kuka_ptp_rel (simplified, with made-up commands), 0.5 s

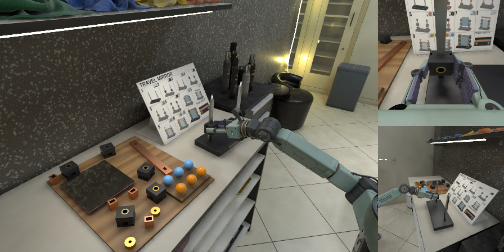R joints 93 67 -73 108 -126 44 18, 811 -345 106, 94 -9 -34, -10 -100 -1, 49. Torso joints 618. Base. Camera 377 434 625, 51 -70 -50, -80 -59 1

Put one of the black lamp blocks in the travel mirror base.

PTP_REL {A1 1.33, A2 -3.54, A3 -3.77, A4 -0.60, A5 -3.08, A6 -3.31, A7 -1.16}
GRIP(37.0)
